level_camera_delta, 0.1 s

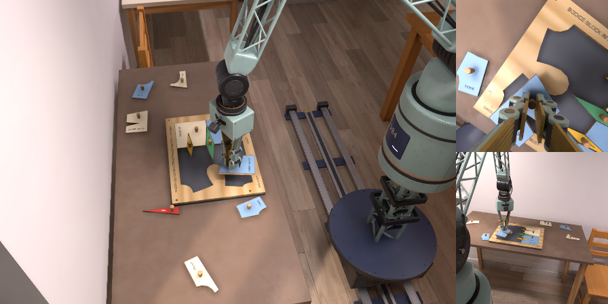R 13 1036 909, 0 100 -1, -60 1 80, 12. Camera 1123, 0 74 68, 100 0 0

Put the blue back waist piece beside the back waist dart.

R485500549502487501495
